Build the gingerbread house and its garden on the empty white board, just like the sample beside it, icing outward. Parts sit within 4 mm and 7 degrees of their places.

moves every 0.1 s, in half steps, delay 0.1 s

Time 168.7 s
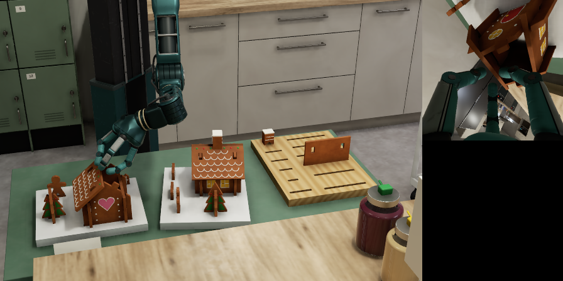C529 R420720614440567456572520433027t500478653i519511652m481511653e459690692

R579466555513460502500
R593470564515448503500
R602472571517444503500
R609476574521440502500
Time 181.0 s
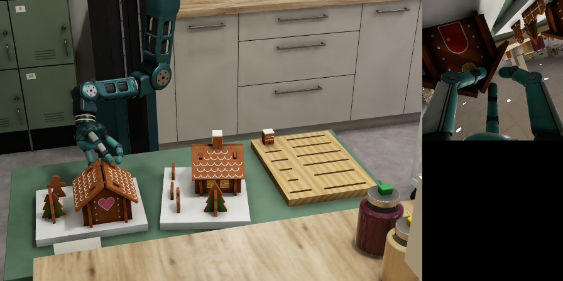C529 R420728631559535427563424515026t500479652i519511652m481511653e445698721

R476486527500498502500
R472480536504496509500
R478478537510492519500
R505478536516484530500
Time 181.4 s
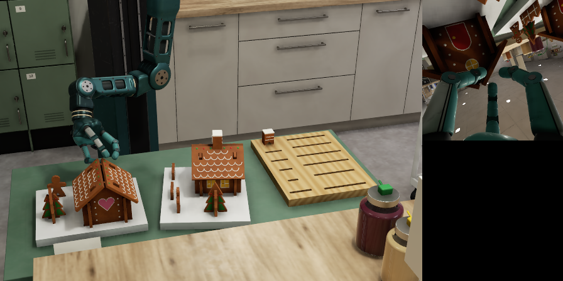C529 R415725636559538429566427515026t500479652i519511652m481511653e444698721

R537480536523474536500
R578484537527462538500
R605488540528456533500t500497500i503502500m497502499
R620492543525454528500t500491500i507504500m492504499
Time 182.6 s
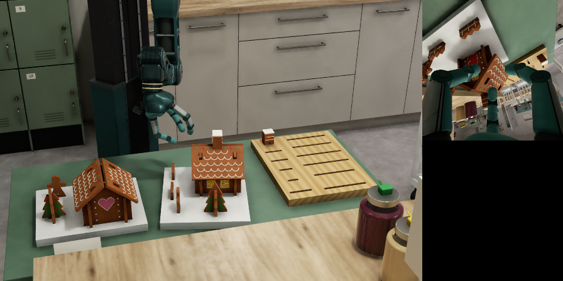C529 R474722666552585506566455559050t500467652i529517653m471517653e456699730

R599506553503452508500
R595508554501452508500
R593508554501454508500
R592510556499454508500
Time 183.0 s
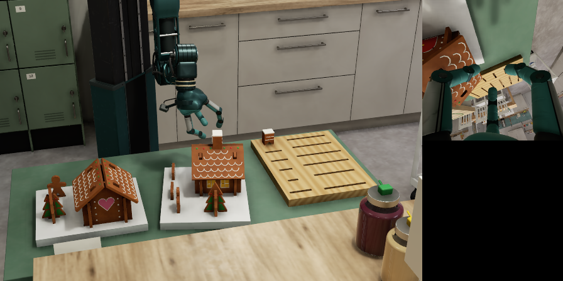C529 R493724678540588524546458578050t500467652i529517653m471517653e456699730

R592510558495456507500
R590512561493456507500
R589514563491458506500
R589516565487458506500
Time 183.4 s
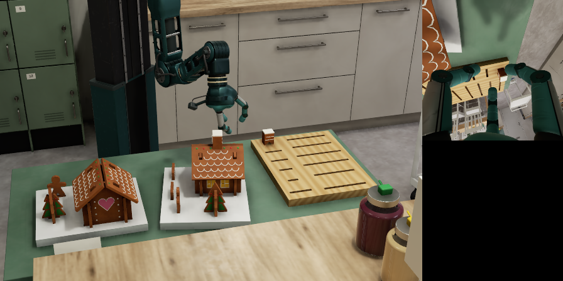C529 R511726691525592531522463590050t500467652i529517653m471517653e459699728

R587518565483460507500
R586522568479460508500
R582526568477462506500
R568532563471466507500
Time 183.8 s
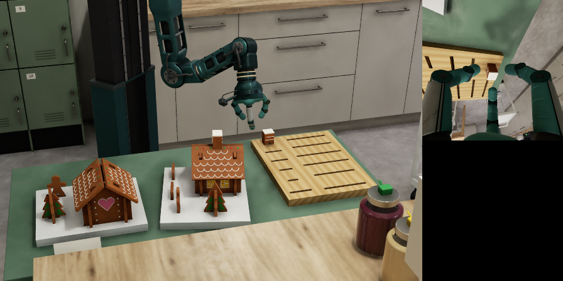C529 R528731704511597524497476597050t500467652i529517653m471517653e466698728

R554536553467470508500
R535536536469476510500
R520530521477484506500
R507518507487492504500
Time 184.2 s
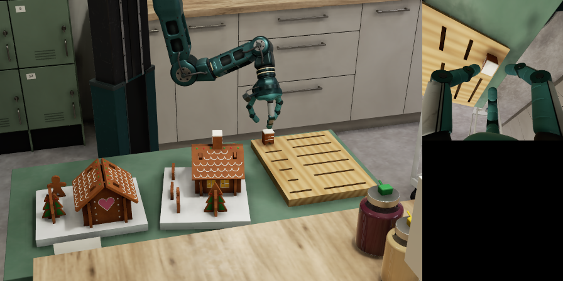C529 R538737713502600506480495598050t500467652i529517653m471517653e470698730

R502508502496496501500
hold
hold
R498508498
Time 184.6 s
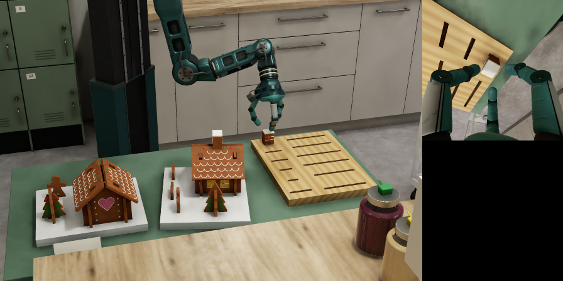C529 R539740713500600500476500597050t500467652i529517653m471517653e470698731

R498518498
R498530500500502500500
R500536500t500502500i497498500m503498500
R500532500t500505500i495497500m505497500
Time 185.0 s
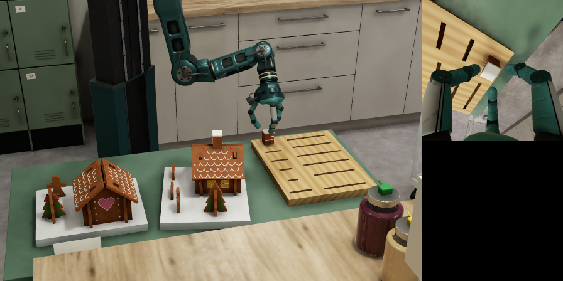C529 R538744713500600500477500597050t500467652i529517653m471517653e469698731

R500524500
R500514500t500505500i495497500m505497500
Rt500505500i495497500m505497500
Ri495497500m505497500
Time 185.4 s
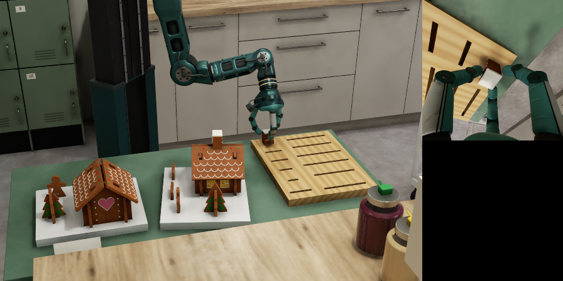C529 R538748713500600500477500597038t500472652i523513653m477513653e469698731

Rt500501500i499499499m502499499
Rt500504498i494496497m506496497
Rt500508496i489493494m511493494
Rt500511495i486492493m514492493
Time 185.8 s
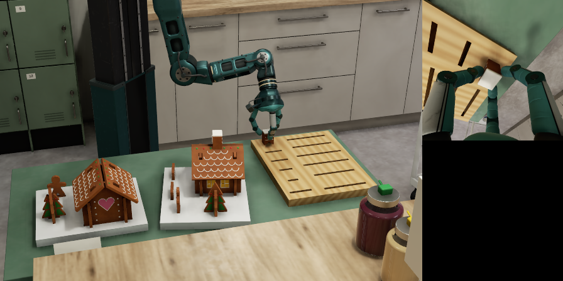C529 R538748713500600500477500597034t500474652i522512652m479512652e469698731

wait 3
Ri488493495
R500498500
R500496500
R500492500
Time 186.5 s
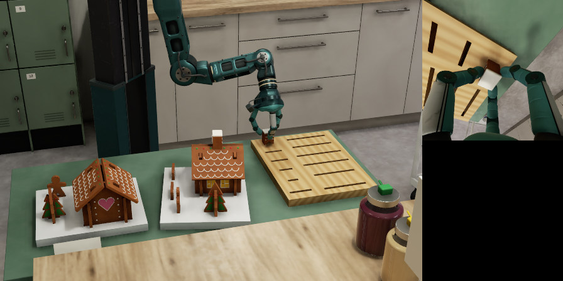C529 R538748713500600500477500597033t500474652i521512652m479512652e469698731

R500488500
R500488500
R500488500
R500486500
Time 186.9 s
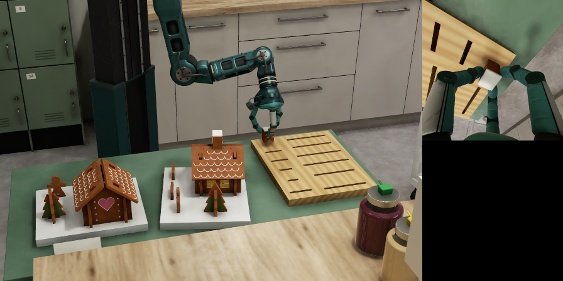C529 R538746713500600500477500597033t500474652i521512652m479512652e469698731

hold
R500496500
hold
hold
R497498494501510496500
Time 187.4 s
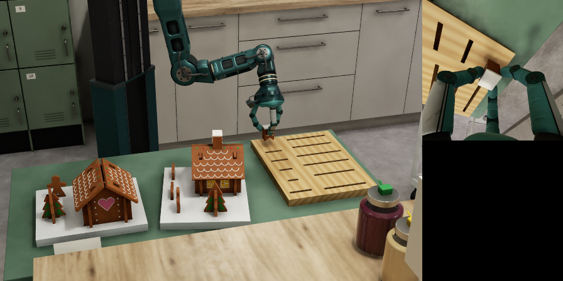C529 R539744713500600500477500597033t500474652i521512652m479512652e469698731

R494496487504524487500
R488494478506542479500
R483492473507556472500
R478490467508566468500
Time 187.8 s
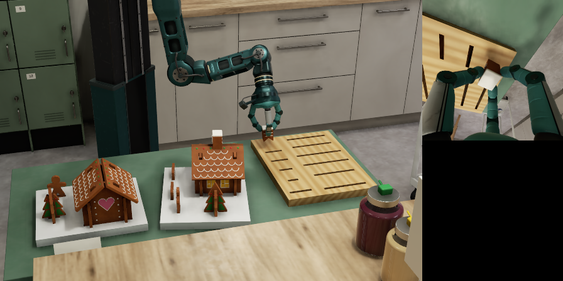C529 R537743710514599502503498600033t500474652i521512652m479512652e465699730

R477488464508572464500
R475486462507574462500
R475484462507574462500
R472480460507574462500i488492495m512492495
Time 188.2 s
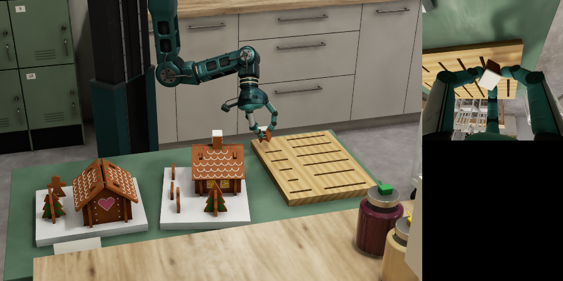C529 R532740702539592494550485585033t500474652i521512652m479512652e455699731

R470480461506574464500
R466478459504574465500i488492495m512492495
R464476458503574463500i488492494m512492494
R461474456503574463500i488492494m512492494
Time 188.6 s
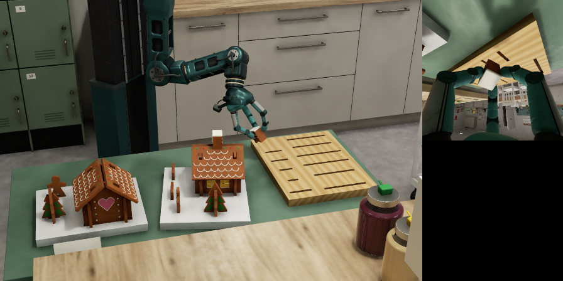C529 R526735693553580472579465550032t500474652i521512652m479512652e447699733

R458472457503576463500i488492494m512492494
R456472457501576463500i488492494m512492494
R453470456501576463500i489492494m512492494
R447470457499576464500i489491494m512492494
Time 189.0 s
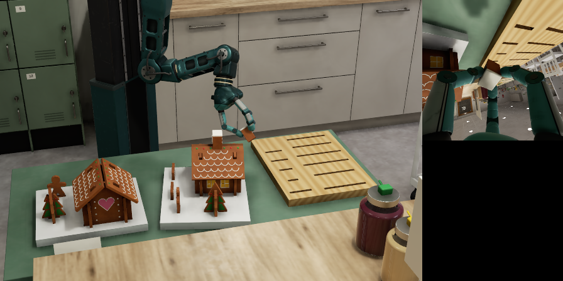C529 R518730684552568448583445510032t500474652i521512652m479512652e443698735

R445468457499574462500i489491495m512492495
R441470458497574464500i489491495m511492495
R439468456495576464500i489491495m511491495
R434468459495576464500i489491494m512491494
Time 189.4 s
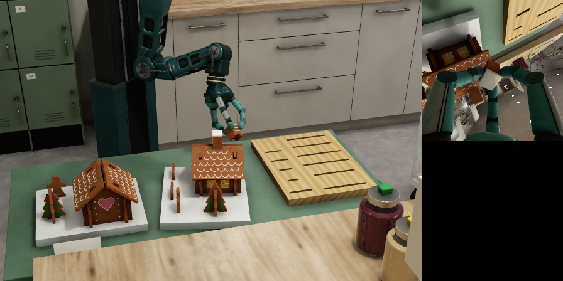C529 R504722674530555422556424468032t500474652i521512652m479512652e439697738

R430468460494576465500i489491494m512491494
R426468461492576467500i489491494m511491494
R425466459490576467500i489491495m511491494
R427468456490576465500i489491495m511491494
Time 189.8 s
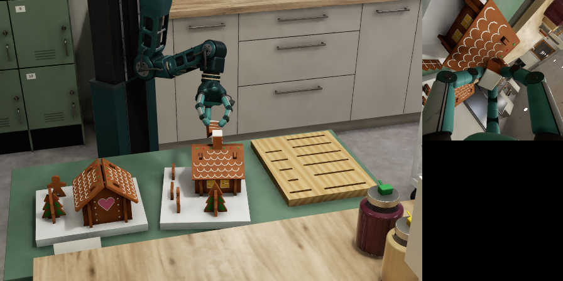C529 R488716665497547412513413453032t500474652i521512652m479512652e440697740

R429468454488576466500i489491495m511491495
R430470452486576466500i489491495m511491495
R432474451484574466500i489491495m511491495
R432476449483574464500i489491494m511491494
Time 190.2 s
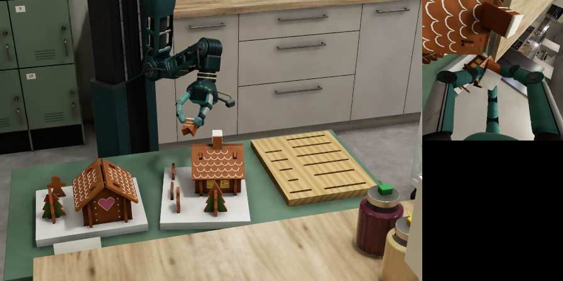C529 R475710657466544417474411463032t500474652i521512652m479512652e446698739

R431478448483574464500i489491494m511491494
R431480446483574462500i489491494m511491494
R429484444483572462500i489491495m511491495
R426486442483570460500t500511496i489491495m511491495
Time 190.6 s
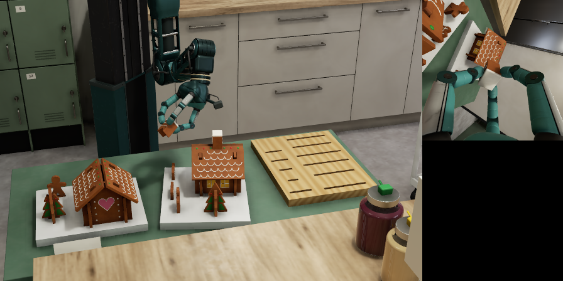C529 R458706645437550441437422502032t500474652i521512652m479512652e457699729

R426488438482568459500i489491495m511491495
R423490437482568457500i489491494m511491494
R421492435482568457500i489490494m511490494
R421494435483566452500i489490494m511490494
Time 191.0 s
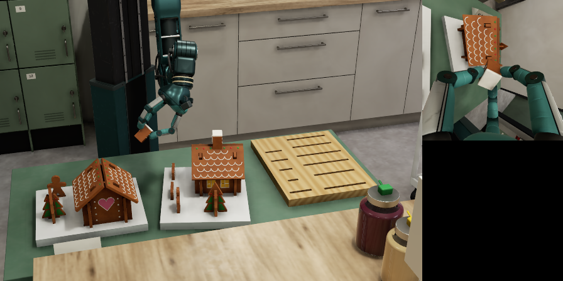C529 R444704635431562464428443539032t500474652i521512652m479512652e459698716

R421494435485562450500i489490495m511490495
R421498437486560446500i490490495m511490495
R424504441488558443500i490490495m511490495
R431510448491556441500i489490494m511490494
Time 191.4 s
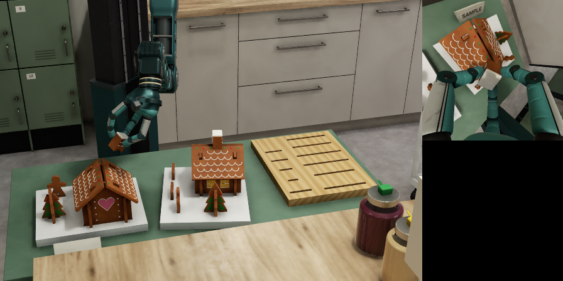C529 R426705620450586487441478578032t500474652i521512652m479512652e451691694

R441514456495554438500i489490494m511490494
R455518466499548439500i489490495m511490494
R467522478502542443500i490490495m511490494
R481520487504532455500i490490495m511490494
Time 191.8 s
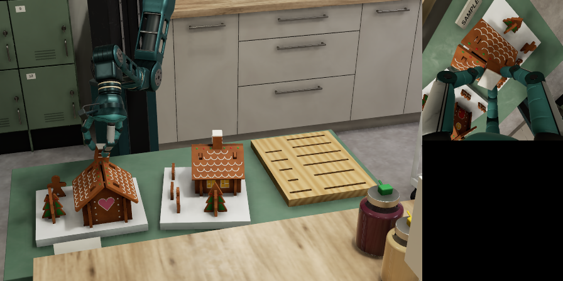C529 R417709613488599498467498595032t500474652i521512652m479512652e438684685

R491516496502520469500i489490494m511490494
R498508498501510486500i489490494m511490494
Ri490490494m511490494
Ri490490495m511490495
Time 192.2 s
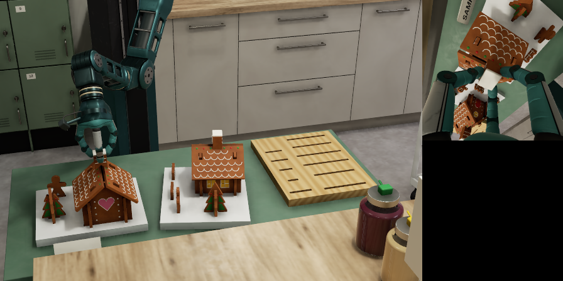C529 R416711612502600500477500597032t500474652i521512652m479512652e435682684

Ri490490495m511490494
R500500502i490490495m511490494
R500504502498500502500i490490495m511490494
R503510504497500507500i490490495m510490495
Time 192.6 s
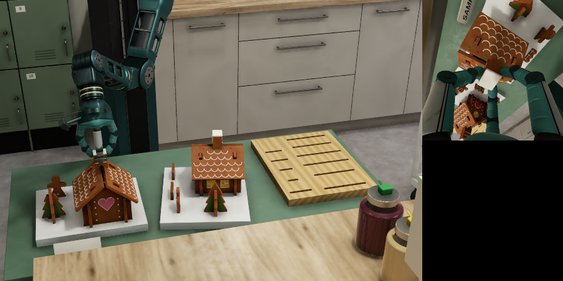C529 R416711613502600500477501597032t500474652i521512652m479512652e435683684

R504510501i490490495m510490495
R502508502i490490495m510490495
R500510500i490490495m510490495
R500514500i490490495m510490495
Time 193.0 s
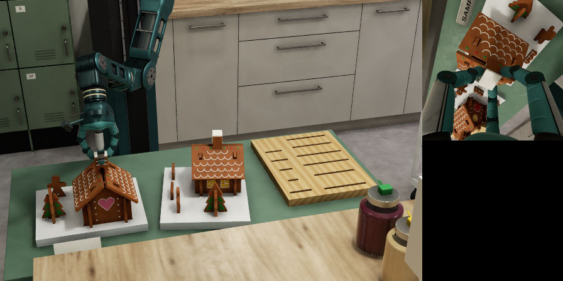C529 R417713613499600499477501597032t500474652i521512652m479512652e436684686

R500512500i490490495m510490495
R500510500i490490495m510490494
R500508500i490490495m510490494
R500508500i490490495m510490495
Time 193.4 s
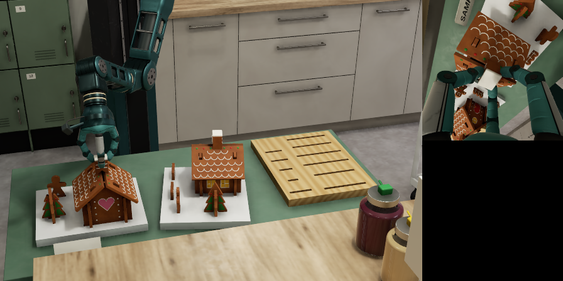C529 R417716613499600499477501597032t500474652i521512652m479512652e437684686

Ri490490495m510490495
Ri490490495m510490495
Ri490490495m510490495
Ri490490495m510490495
Rt500509497i493492496m508492496
Rt500503499i497497499m503497499
Rt500499500i501500500m499500500
Rt500499500i501501500m499501500
R500502500t500498500i502501500m499501500
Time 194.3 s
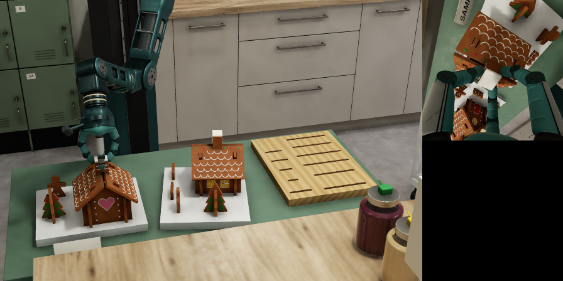C529 R417716613499600499477501597035t500473652i522513652m478513652e437684687

Rt500498500i502501500m498501500
Rt500494500i506503500m494503500
hold
Rt500497500
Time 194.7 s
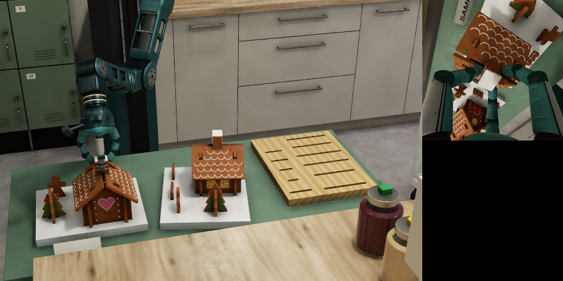C529 R417717613499600499477501597046t500468652i527515652m474515652e437685687

hold
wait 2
R500488500
R500478500
R500462500
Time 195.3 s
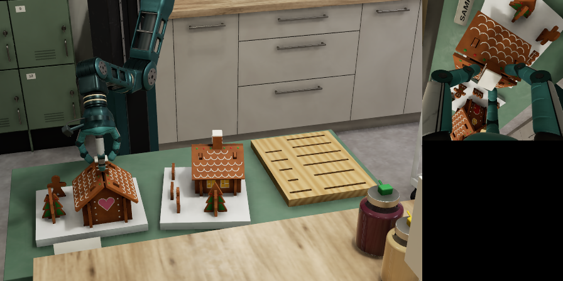C529 R417715613499600499477501597049t500467652i528516652m472516652e437684686

R500454502498500500500
R500442502491500504500
R500438502481500508500
R501434504476500511500
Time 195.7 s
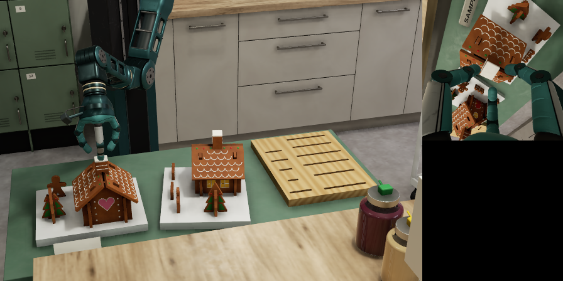C529 R417705613497600494477505597049t500467652i528516652m472516652e436683685

R503438504476500511500
R503452504481500510500
R500470502487500506500
R500486500
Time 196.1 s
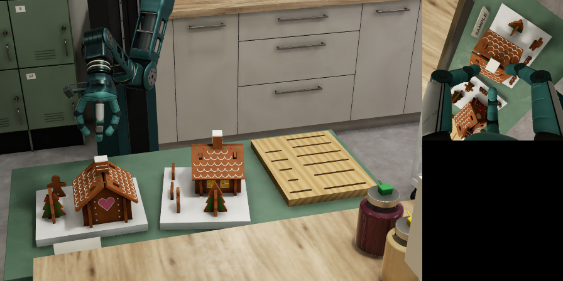C529 R417694613490597479476518595049t500467652i528516652m472516652e437685687

hold
hold
hold
R500500500
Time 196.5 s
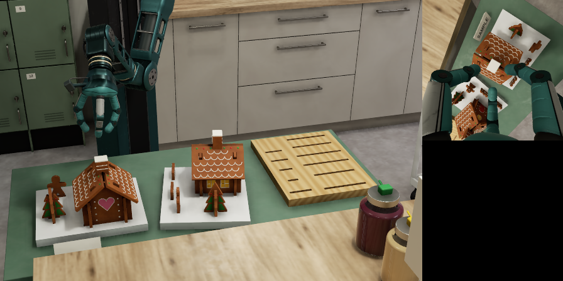C529 R417693613490597477476520595049t500467652i528516652m472516652e437685687

hold
hold
hold
hold
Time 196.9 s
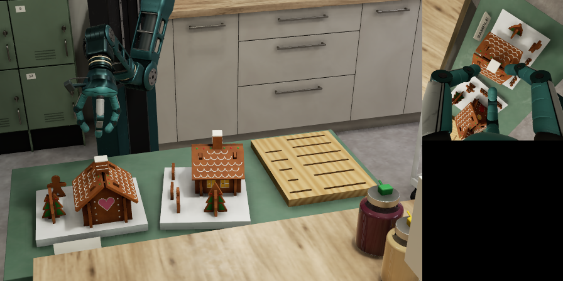C529 R417693613490597477476520595049t500467652i528516652m472516652e437685687

hold
hold
hold
hold
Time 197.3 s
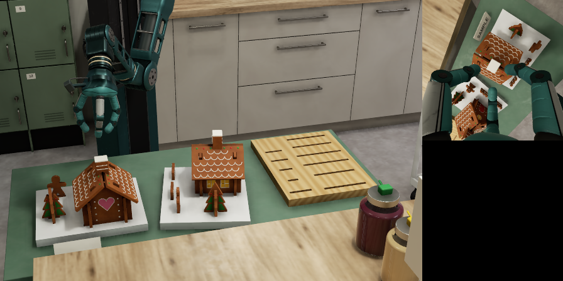C529 R417693613490597477476520595049t500467652i528516652m472516652e437685687

done
